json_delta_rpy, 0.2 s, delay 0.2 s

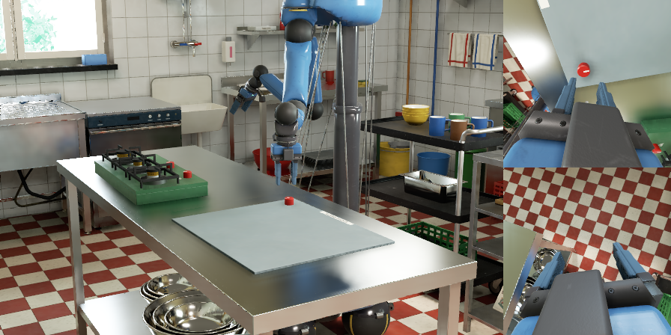R 396 -368 154, 51 -25 -82, -43 -90 0, 94. L 96 765 87, 1 0 -100, 97 23 1, 41. Base. Camera -41 2992 650, 11 -97 -23, -99 -11 -1

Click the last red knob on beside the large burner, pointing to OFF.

{"left": {"position": {"x": 0.1, "y": 1.1, "z": -6.8}}}
